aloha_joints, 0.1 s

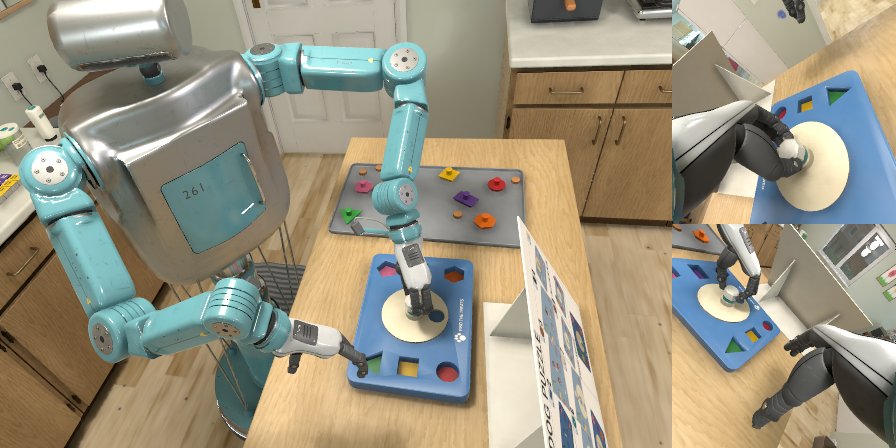R joints 47 13 -31 90 41 -84 -8, 542 -73 162, 0 0 -100, 70 71 0, 96, tips 15 -12 123, 21 106 124, 4 106 125. L joints 92 43 -118 101 46 -37 61, 518 174 84, 0 1 -100, -92 40 0, 29, tips 16 -24 124, 24 -67 126, 6 -68 125. Torso joints 402. Base. Camera 931 -263 883, -60 41 -68, 66 74 -14
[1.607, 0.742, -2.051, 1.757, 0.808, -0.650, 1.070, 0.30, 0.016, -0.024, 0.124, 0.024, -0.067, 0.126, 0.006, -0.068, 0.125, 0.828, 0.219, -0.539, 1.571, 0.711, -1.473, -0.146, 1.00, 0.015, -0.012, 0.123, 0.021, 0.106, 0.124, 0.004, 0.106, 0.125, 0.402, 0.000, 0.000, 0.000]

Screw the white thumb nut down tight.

[1.672, 0.733, -2.146, 1.702, 1.006, -0.470, 0.779, 0.15, 0.019, -0.054, 0.114, 0.022, -0.049, 0.120, 0.006, -0.054, 0.120, 0.827, 0.220, -0.539, 1.573, 0.710, -1.474, -0.145, 1.00, 0.015, -0.012, 0.123, 0.021, 0.106, 0.124, 0.004, 0.106, 0.125, 0.402, 0.000, 0.000, 0.000]
